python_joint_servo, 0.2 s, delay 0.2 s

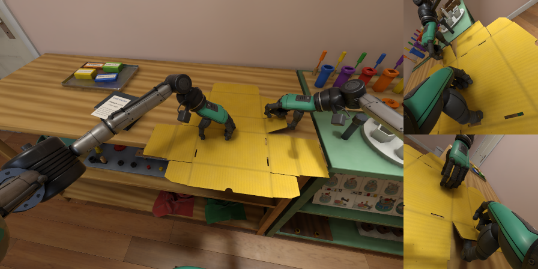R joints 66 35 -63 54 118 -60 -74, 614 -153 888, 8 28 -96, 29 91 29, 29, tips 16 16 107, 16 78 107, 6 43 74, -10 40 66, -22 39 60. L joints 54 28 -51 81 77 -70 -44, 525 47 877, 0 -1 -100, -19 98 -1, 64, tips 15 -5 124, 21 -85 125, 4 -84 125, -12 -87 122, -28 -89 109. Torso joints 283. Base. Head 10 43. Camera 114 14 1336, 66 13 -74, 17 -98 -1
right.servo_j([1.150, 0.607, -1.103, 0.946, 2.052, -1.051, -1.298])
right.gripper.move(0.029)
right.move_thumb(0.016, 0.016, 0.107)
right.move_index(0.016, 0.078, 0.107)
right.move_middle(0.006, 0.043, 0.074)
right.move_ring(-0.010, 0.040, 0.066)
right.move_little(-0.022, 0.039, 0.060)
left.servo_j([0.940, 0.484, -0.892, 1.416, 1.345, -1.225, -0.760])
left.gripper.move(0.064)
left.move_thumb(0.015, -0.005, 0.124)
left.move_index(0.021, -0.085, 0.125)
left.move_middle(0.004, -0.084, 0.125)
left.move_ring(-0.012, -0.087, 0.122)
left.move_little(-0.028, -0.089, 0.109)
torso.move(0.283)
base.move(0.000, 0.000, 0.000)
head.move(0.176, 0.750)

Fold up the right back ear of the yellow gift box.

right.servo_j([1.272, 0.528, -1.225, 0.952, 1.884, -1.065, -1.080])
right.move_thumb(0.016, 0.016, 0.106)
right.move_ring(-0.010, 0.040, 0.065)
right.move_little(-0.021, 0.039, 0.059)
left.servo_j([0.925, 0.479, -0.902, 1.390, 1.338, -1.211, -0.777])
left.gripper.move(0.062)
left.move_thumb(0.015, -0.008, 0.124)
left.move_index(0.021, -0.084, 0.125)
left.move_middle(0.004, -0.085, 0.125)
left.move_little(-0.028, -0.088, 0.109)
head.move(0.176, 0.748)
